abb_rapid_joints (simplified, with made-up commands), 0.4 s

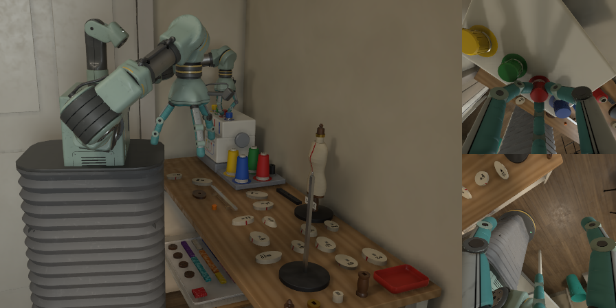R joints 170 74 -129 114 -126 160 -74, 278 -418 398, 0 0 -100, -71 -71 0, 142, tips 0 -82 147, 71 41 147, -71 41 147. L joints 119 63 -114 64 -122 122 -47, 485 568 261, -1 0 -100, 100 -5 -1, 22, tips 0 19 145, 16 -10 146, -17 -9 146. Torso joints 307. Base. Camera 223 -1483 696, 14 95 -29, 99 -14 3
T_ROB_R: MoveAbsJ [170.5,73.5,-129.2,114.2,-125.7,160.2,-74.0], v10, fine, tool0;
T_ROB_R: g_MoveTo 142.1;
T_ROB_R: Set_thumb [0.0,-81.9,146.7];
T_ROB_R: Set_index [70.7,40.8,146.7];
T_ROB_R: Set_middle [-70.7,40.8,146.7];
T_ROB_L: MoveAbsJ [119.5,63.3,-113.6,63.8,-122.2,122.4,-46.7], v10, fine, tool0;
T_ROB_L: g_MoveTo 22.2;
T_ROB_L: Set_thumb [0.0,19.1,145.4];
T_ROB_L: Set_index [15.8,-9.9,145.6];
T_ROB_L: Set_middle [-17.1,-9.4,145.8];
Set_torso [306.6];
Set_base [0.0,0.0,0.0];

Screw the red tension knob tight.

T_ROB_R: Set_thumb [0.0,-81.8,146.7];
T_ROB_R: Set_index [70.7,40.8,146.8];
T_ROB_R: Set_middle [-70.7,40.8,146.8];
T_ROB_L: MoveAbsJ [121.2,63.0,-116.7,63.8,-119.5,120.5,-77.2], v40, fine, tool0;
T_ROB_L: g_MoveTo 7.6;
T_ROB_L: Set_thumb [0.0,7.6,140.5];
T_ROB_L: Set_index [-0.2,0.9,136.7];
T_ROB_L: Set_middle [1.2,-0.3,136.4];
Set_base [0.0,0.1,0.0];
